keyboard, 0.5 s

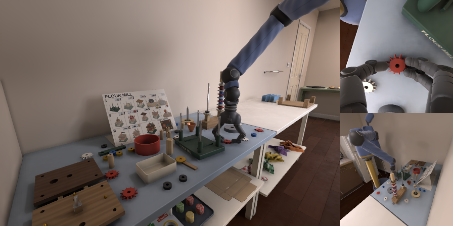R 312 371 778, 0 100 -1, -90 0 43, 36, tips 0 -30 158, 15 28 159, -15 29 159. Base. Camera 376, 0 25 97, 100 1 0

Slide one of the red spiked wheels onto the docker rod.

> r28 w1 x15 index 0 -1 1 middle 0 -1 0
